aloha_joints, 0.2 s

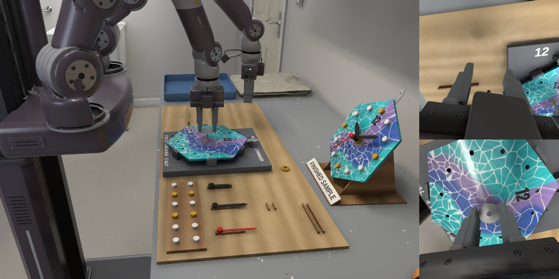R joints -35 26 28 100 0 26 132, 364 25 100, 0 0 -100, 99 -12 0, 32. L joints 0 41 13 83 0 43 -18, 526 192 130, 0 0 -100, -30 -95 0, 51. Torso joints 719. Base. Camera 262 -889 530, 11 88 -46, 99 -12 0
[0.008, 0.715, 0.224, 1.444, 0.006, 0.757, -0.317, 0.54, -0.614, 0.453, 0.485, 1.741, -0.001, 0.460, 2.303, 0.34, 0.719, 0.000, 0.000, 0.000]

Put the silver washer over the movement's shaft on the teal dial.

[0.008, 0.715, 0.224, 1.444, 0.006, 0.757, -0.317, 0.54, -0.616, 0.485, 0.500, 1.726, 0.000, 0.429, 2.304, 0.24, 0.719, 0.000, 0.000, 0.000]
